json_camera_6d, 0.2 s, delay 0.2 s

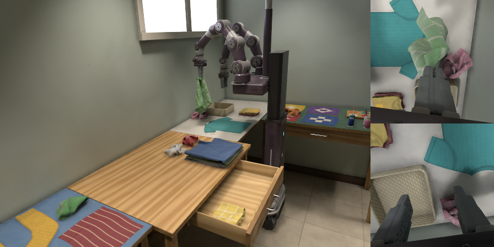R 344 -329 2170, 7 95 32, -54 31 -79, 59. L 126 -390 1993, 6 94 33, -72 -18 66, 2. Base. Camera 1485, -7 -94 -32
{"right": {"position": [0.344, -0.329, 2.170], "rotation": [0.841, 0.113, -0.529, -0.536, 0.306, -0.787], "gripper": 0.059}, "left": {"position": [0.126, -0.390, 1.993], "rotation": [-0.686, 0.281, -0.671, -0.725, -0.185, 0.664], "gripper": 0.002}, "base": [0.000, 0.000, 0.000]}

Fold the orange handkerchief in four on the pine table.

{"right": {"position": [0.344, -0.329, 2.170], "rotation": [0.841, 0.114, -0.529, -0.536, 0.306, -0.787], "gripper": 0.059}, "left": {"position": [0.126, -0.392, 1.992], "rotation": [-0.693, 0.280, -0.665, -0.719, -0.186, 0.670], "gripper": 0.000}, "base": [0.000, 0.000, 0.000]}
